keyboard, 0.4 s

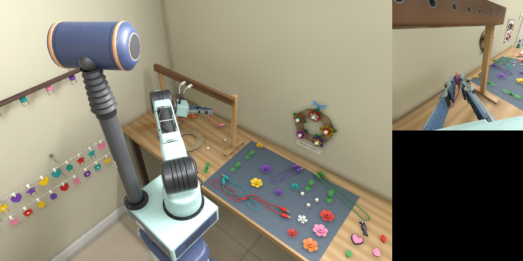R 1 929 1259, 96 27 10, 15 -16 -97, 14. Base. Camera 1123, -5 65 76, 100 7 0

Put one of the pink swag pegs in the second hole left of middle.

> a26 r42 s28 q1 x14
